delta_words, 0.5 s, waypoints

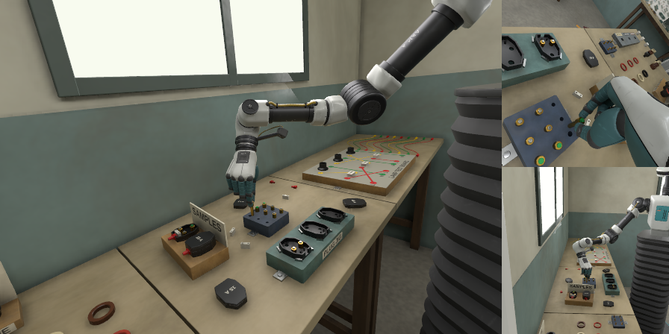R -26 286 606, 0 100 0, -23 0 -97, 1, tips 15 34 124, 16 57 125, 7 44 69, -10 40 60, -21 39 55. Base. Camera 375, -3 30 95, 100 9 0

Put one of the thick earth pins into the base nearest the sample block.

R right 55 up 19 near 104 tipaway 0 close 1t501512496i502488496m500500495r500501496l500501497 B500500500
